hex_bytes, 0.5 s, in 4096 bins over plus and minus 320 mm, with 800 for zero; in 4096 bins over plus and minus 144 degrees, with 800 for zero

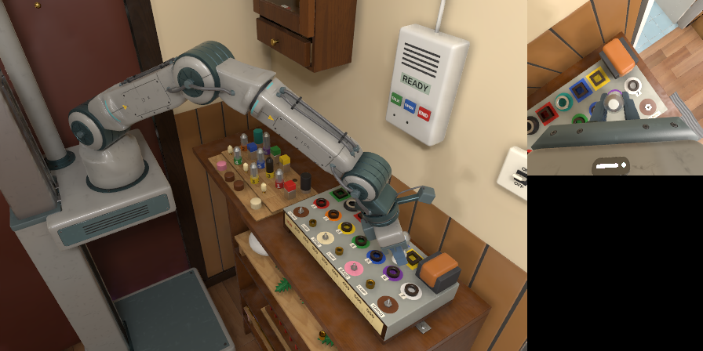R 253 643 554, 40 92 -1, -2 0 -100, 25. Base. Camera 776, -3 61 79, 100 5 0

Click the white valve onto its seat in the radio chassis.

8348EE8A6800800800FFF800800800
